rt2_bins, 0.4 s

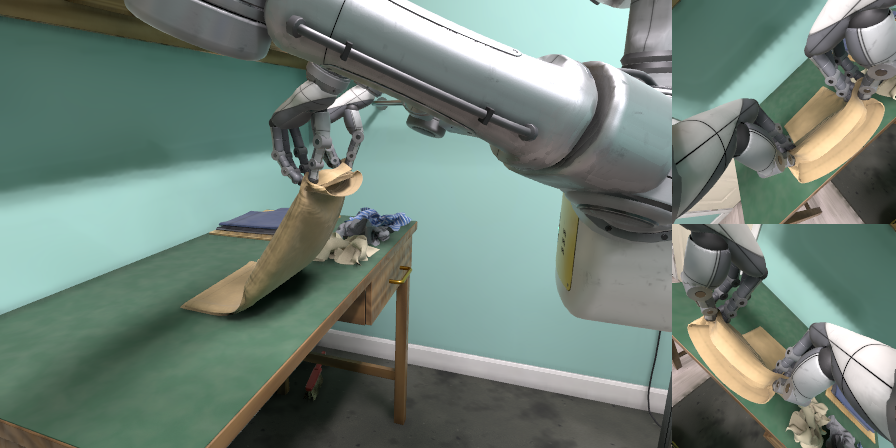R 516 -73 1072, -5 -2 -100, 97 25 -5, 1, tips 16 35 133, 26 52 135, 7 53 136, -11 52 132. L 514 67 1073, -5 1 -100, -99 16 5, 2, tips 16 -38 134, 26 -55 136, 9 -57 137, -11 -51 131. Base. Camera 178 702 1171, 40 -88 -25, -91 -41 -1

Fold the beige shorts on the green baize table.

0 115 128 159 127 133 128 255 128 129 128 128 128 128 128 128 128 128 128 128 115 128 159 129 134 128 255 128 128 128 128 128 128 128 128 128 128 128 128 128 128 128
